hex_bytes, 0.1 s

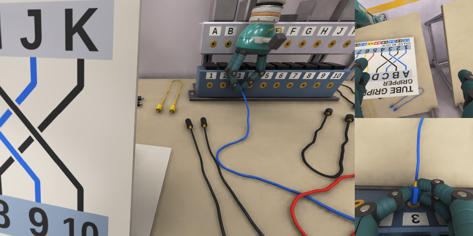R 187 139 362, -6 100 -3, -99 -7 -10, 7, tips 0 -11 143, 12 13 145, -12 13 146. L -449 -169 70, -1 100 -1, -95 -1 30, 126, tips 0 75 145, 12 -74 147, -12 -74 147. Base. Head 0 36. Camera 202, 0 58 81, 100 0 0

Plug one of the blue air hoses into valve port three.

7D97F27F2800800800FFF800800800800800800800800800800800800800800800000800800800800800800800800800800800800800800
